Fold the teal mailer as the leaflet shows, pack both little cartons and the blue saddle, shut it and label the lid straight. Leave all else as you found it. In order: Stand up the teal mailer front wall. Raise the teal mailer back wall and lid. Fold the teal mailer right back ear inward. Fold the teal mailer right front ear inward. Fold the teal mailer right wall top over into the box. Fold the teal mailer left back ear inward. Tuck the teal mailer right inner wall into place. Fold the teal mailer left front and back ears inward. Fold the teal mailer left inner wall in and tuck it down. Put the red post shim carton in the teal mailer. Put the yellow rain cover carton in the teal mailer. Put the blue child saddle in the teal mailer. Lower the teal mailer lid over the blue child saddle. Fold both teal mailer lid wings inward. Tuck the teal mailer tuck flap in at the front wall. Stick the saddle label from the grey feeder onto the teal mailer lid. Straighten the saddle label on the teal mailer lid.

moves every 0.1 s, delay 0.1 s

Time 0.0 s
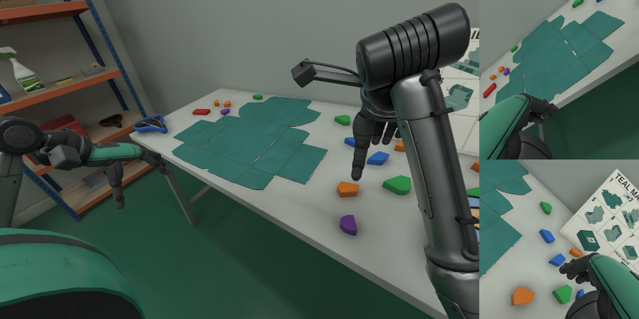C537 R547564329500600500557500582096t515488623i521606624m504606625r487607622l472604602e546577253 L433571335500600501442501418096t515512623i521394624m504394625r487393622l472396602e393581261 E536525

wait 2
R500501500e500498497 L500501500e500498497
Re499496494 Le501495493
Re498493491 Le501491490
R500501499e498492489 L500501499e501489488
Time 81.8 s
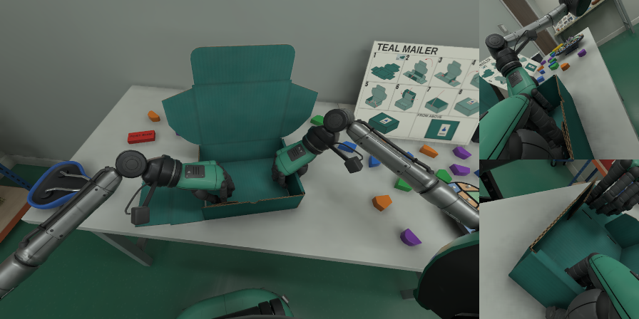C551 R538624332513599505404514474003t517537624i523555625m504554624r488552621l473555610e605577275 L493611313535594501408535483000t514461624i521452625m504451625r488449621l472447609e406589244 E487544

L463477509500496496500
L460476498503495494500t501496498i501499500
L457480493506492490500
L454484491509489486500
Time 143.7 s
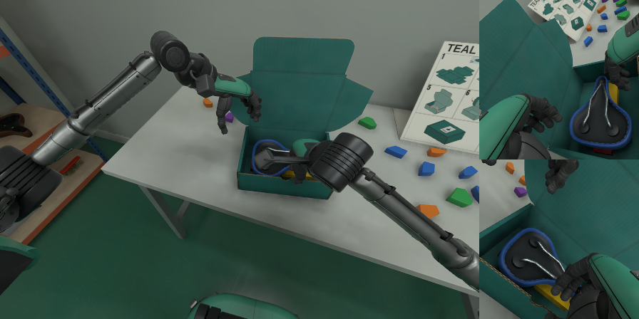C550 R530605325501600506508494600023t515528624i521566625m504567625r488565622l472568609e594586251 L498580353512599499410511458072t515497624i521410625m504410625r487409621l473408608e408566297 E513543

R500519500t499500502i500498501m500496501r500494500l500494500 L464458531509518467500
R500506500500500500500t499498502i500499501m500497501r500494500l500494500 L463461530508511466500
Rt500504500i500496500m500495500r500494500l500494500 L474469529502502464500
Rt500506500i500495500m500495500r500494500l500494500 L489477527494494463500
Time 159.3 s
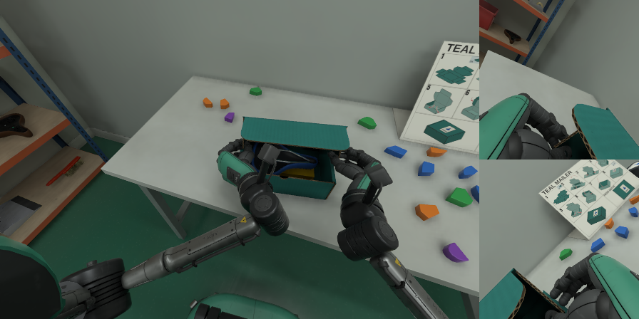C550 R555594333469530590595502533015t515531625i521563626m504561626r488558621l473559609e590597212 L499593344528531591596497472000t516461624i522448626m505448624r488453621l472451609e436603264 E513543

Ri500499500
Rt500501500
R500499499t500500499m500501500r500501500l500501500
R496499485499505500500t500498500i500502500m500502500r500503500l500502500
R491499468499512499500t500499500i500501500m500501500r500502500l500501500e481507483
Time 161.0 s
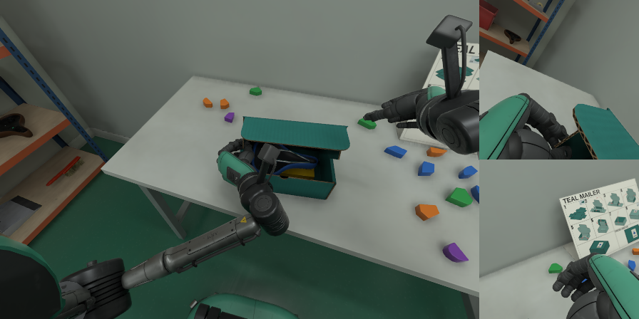C550 R568567340468575558586497552038t515521625i521573625m504573626r488574622l473576609e598588241 L499593344528531591596497472000t516461624i522448626m505448624r488453621l472451609e436603264 E513543

R463480502480469485500t500494500i500505500m500505500r500505500l500505500
R458488502481471484500t500499500i500500499m500501500r500501500l500501500
R453496503483473484500t500494500i500505500m500506500r500506500l500505500e489468542
R448501503484474484500t500499500i500501500m500501500r500501500l500503500e491462538
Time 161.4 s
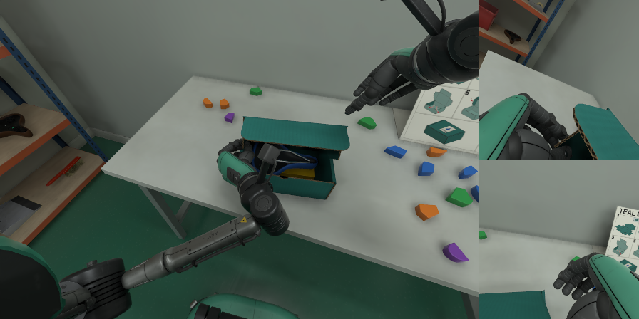C550 R552560339470593520556500583046t515517625i521577625m504577626r488578622l473580609e597575262 L499593344528531591596497472000t516461624i522448626m505448624r488453621l472451609e436603264 E513543

R447505502485476484500t500494500i500506501m500505500r500506500l500505500e492457535
R448507502486477484500t500499500i500501500m500501500r500501500e488456533
R451511503489482488500t500494500i500506500m500506500r500506500l500504500e484462527
R455514505493488492500t501499500i500501500m500501500r500501500l500501500e482470521 Lt502491497i498511496m500501500
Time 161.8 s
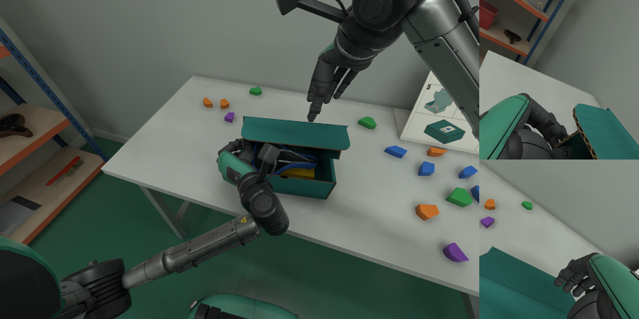C550 R532563339492599492526510596054t514512625i521581626m504581625r487582622l473586609e592558277 L499592343528531591596497472000t516461624i522448626m505448624r488453621l472451609e436603264 E513543

R460517505497493496500t501494500i500506500m500506500r500506500l500504499e484478515 Lt501496499i499505498
R465521505501497499500t500490500i500510500m500510500r500510500l500508497e486488510 Lt500501500i501500500m500499500
R476525502506500500500t500488500i500512500m500512500r500512500l500509497e494502503 Lt500501500i501499500r500499500l500499500
R489526498510501499500 L500500499t500499500i500501500m500500499r500499500l500499500
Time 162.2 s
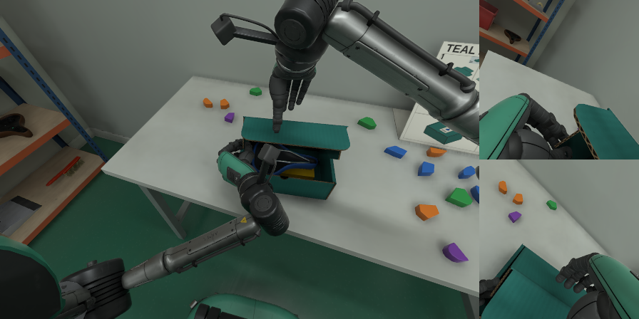C550 R518570340499599487518513598068t515506625i521589626m504588626r487589622l473591608e585548284 L499593344528531591596497472000t516462624i522447626m505447625r488453621l472451609e436603264 E513543

R498519497508500499500l500503499 L499498486500502501500t500500499i500500499m500500499l500499500e496504486
R500507498 L497494471501505502500t500501500i500500499m500499500r500498500l500498500e491505469
Rt500499500 L484492475501509502500t500507500i500491499m500492500r500492500l500493500e471500470
L467491492501513502500t499503500i499494499m500496501r500491501l499492500e446488484
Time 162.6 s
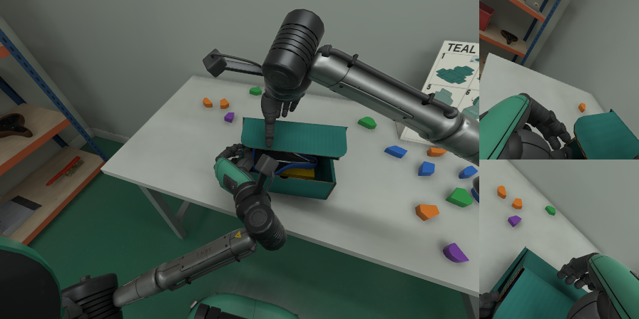C550 R515577340500600497518503598084t515497625i521596626m504596626r487597622l473598606e586551283 L499592338530531590595498468003t516463624i522444626m505446624r488451621l472449609e434604258 E513543

L460492515499520505500t499506500i499492499m500493501r500491500l500487500e426473501
R499501501 L464494531497527510500t499503500i499498500m499497501r500493501l500493500e419456514
Rt500500499 L476495538496532515500t500508500i500494500m499492500r500490501l500490500e427443525
L489496539495534519500t500503500i500499500m500497500r500495501l500497500e441437531
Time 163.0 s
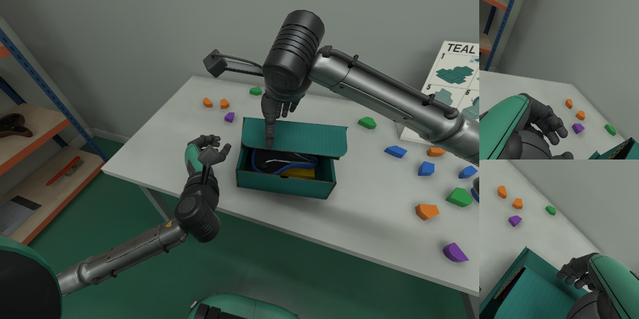C550 R515577340500600497518503598085t514496625i521596626m504596626r487597622l473598606e586551283 L485589343555538575579507439018t515470624i521436625m504438625r488439621l472436609e407594256 E513543

Rt501501500 L497497538495535522500t500506500i500494500m500493500r500492500l500493500e457437534
L500499538495535523500t500502500i500498500m500498500r500497500l500497500
Rt501501500 L500499537495534522500t500507500i500493500m500493500r500493500l500493500
L500498535495531520500i500494500m500494500r500494500l500494500
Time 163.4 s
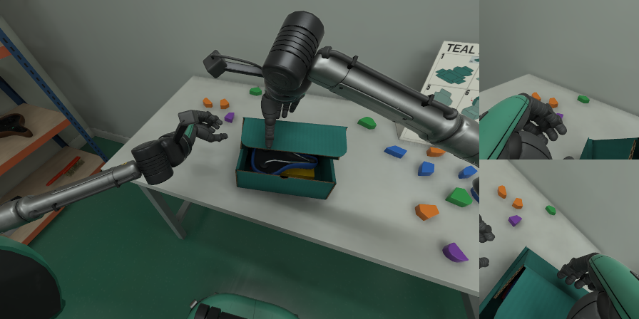C550 R515577340500600497518503598085t515496624i521596626m504596626r487597622l473598606e586551283 L485590356568562539534519408029t515475624i521432625m504432625r488431622l472429609e388569270 E513543

Rt501502500 L500498533496529519500t500504500i500496500m500496500
L502498532496528518500t500504500i500496500m500496500r500496500l500496500
L504498532496528518500t500502500i500499500m500499500r500499500l500498500e520484537
L507500531497530519500t500504500i500497500m500497500r500497500l500497500e528488540
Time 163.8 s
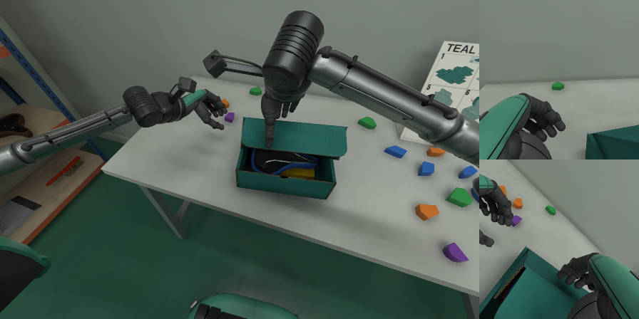C550 R515577340500600497518503598084t515497624i521596626m504596626r487597622l473598606e586551283 L485590369559581507489517402041t515481624i521425625m504425625r487425622l472423609e389557282 E513543

Rt501501501 L509501531499533519500t500501500i500499500m500499500r500499500l500499500
L515503527504537518500t500503500i500497500m500496500r500496500l500497500
Rt501502501 L521505521509539515500t500501500i500499500m500499500r500499500l500499500
R500500500 L525508515514538511500t500503500i500497500m500497500r500497500l500497500
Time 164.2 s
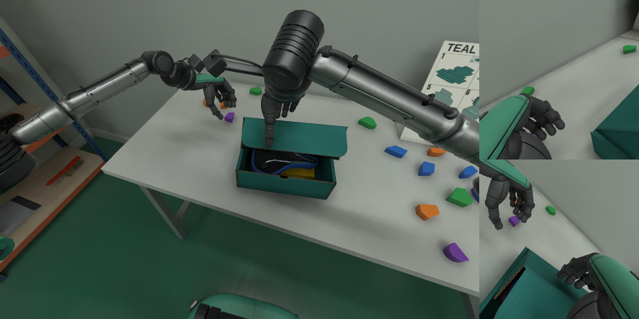C550 R515577340500600497518503598084t515497624i521596626m504596626r487597622l473598606e586551283 L488591380533593486441509420047t515484624i521423625m504422625r487422622l472420609e404555299 E513543

L527510510518537506500t500501500i500499500m500499500r500499500l500499500
L528512507521537503500t500503500i500497500m500497500r500497500l500497500
L529512506522538502500t500501500i500499500m500499500r500499500l500499500
L530514505521537501500t500503500i500497500m500498500r500497500l500498500
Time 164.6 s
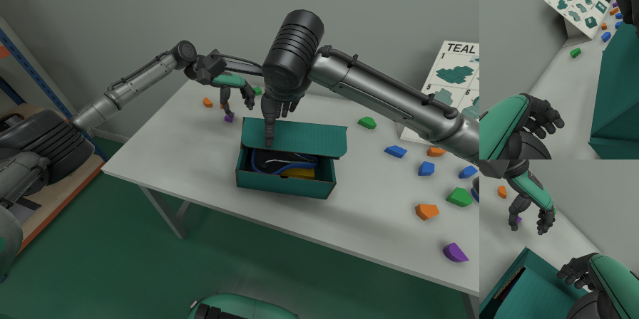C550 R515577340500600497518503598084t515497625i521596626m504596626r487597622l473598606e586551283 L499596385520598497408517466051t515486624i521420625m504420625r487419622l472417609e422557308 E513543

L531517503520535501500t500501500i500499500m500499500r500499500
L531525499516527501500t500502500i500498500m500498500r500498500l500498500
L531533494511518501500m500499500l500499500
L522531489506510501500
